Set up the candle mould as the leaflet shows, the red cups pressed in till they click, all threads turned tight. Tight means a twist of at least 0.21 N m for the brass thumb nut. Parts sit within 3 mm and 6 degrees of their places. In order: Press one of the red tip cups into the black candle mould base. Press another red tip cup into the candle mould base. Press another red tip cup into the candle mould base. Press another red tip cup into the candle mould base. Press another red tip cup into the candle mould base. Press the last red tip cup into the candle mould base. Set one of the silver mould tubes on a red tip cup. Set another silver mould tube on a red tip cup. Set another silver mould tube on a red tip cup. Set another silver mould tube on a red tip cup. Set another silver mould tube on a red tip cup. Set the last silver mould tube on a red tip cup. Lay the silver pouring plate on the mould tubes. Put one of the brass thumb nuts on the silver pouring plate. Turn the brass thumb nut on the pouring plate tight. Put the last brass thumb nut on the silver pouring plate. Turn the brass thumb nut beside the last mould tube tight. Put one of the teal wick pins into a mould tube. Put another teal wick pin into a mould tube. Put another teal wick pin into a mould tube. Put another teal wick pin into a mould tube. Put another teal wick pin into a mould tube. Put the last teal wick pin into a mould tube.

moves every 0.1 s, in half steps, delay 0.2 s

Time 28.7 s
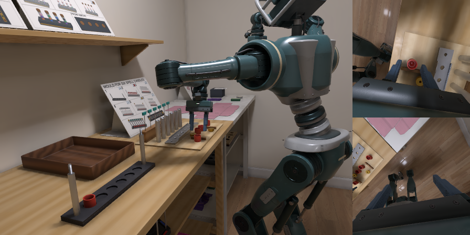C512 R610505612499600500580501560110e686462614 L521573526490596476408500540050e494508472

hold
L496516501
L493530504502500499490
L495534504
L499528502
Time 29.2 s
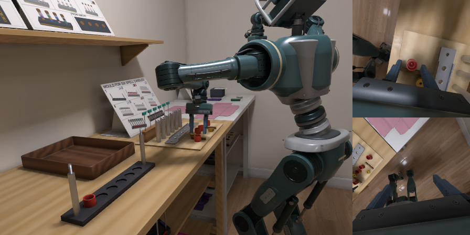C512 R611505612499600500580501560110e686462614 L520577526490597476408500540050e494509472

L500516500
hold
hold
L500500500500500500479
hold
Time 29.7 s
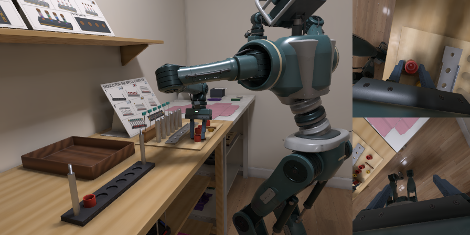C512 R611505612499600500580501560110e686462614 L520582526490597477408500540040e494511473

hold
hold
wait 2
L496470493
L488442483
L470442457
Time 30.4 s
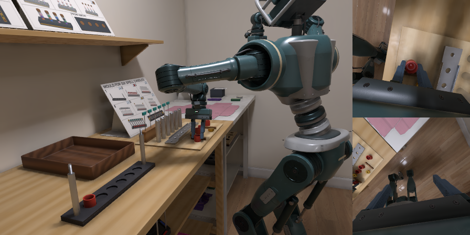C512 R611505612499600500580501560110e686462614 L520581526490597477408500540030e494511473

L452456431
L444464421
L442466419
L442468419
L442466419
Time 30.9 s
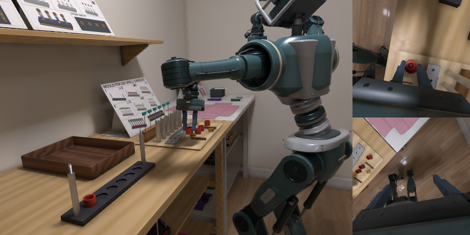C512 R610505612499600500580501560110e686462614 L509567510490597477408500540030e500506452

L444466419
Re498500501 L444466419e558508436
L442466419
L442468419498500501500
L444468419
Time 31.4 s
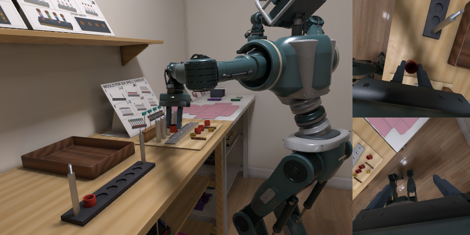C512 R611505612499600500580501560110e686462614 L493558488490597478408500540030e517505429

L444468421
Re500500500 L441472418e535480477
L441480416e531474480
L441498418499500502500e523480487
L439516418e516490491
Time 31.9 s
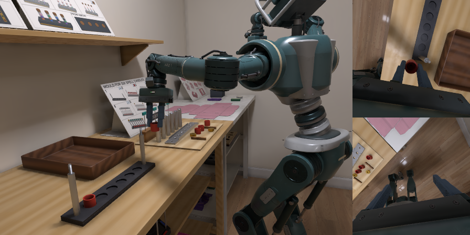C512 R611505612499600500580501560110e686462614 L477550465491597477408501540030e529504419

L442530421e507500496
L445538423e500502500
L445542423e498502501
L445542423e491506505
L443542423
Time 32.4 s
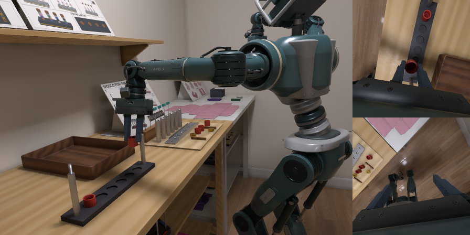C512 R611505612499600500580501560110e686462614 L462556442490597477408500540030e533502417

L444542425
L447540428
L451540436
L465540454
L477540473
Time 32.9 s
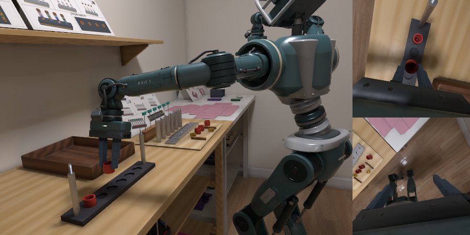C512 R611505612499600500580501560110e686462614 L447567420490597477408500540030e527503420

L488534489
L496522499
L501512502499500498500
hold
hold
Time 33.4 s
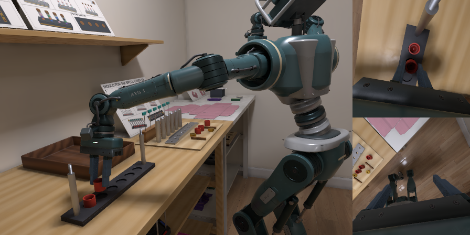C512 R611505612499600500580501560110e686462614 L443576415489597477408499540030e522504424

hold
L501514502
L501528502
L501524502
L502512499
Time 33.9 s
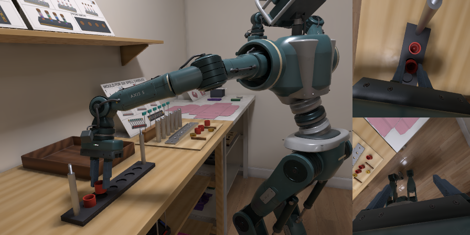C512 R611505612499600500580501560110e686462614 L443578415490597477408500540030e521504425

L500508500
L500510500
L501512502
L501514502
L501522502
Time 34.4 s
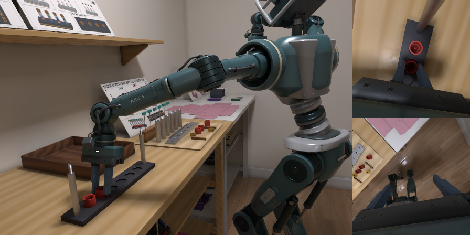C512 R611505612499600500580501560110e686462614 L443582415490597476408500540030e520505426

L500528500
hold
hold
hold
L501526502
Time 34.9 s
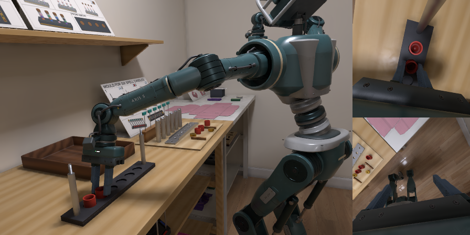C512 R611505612499600499580501560110e686462614 L443582415489596476408499540030e520505426

L501524502
L501512502
L501500502
L501496502
L501494502
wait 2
L500498500500500500500
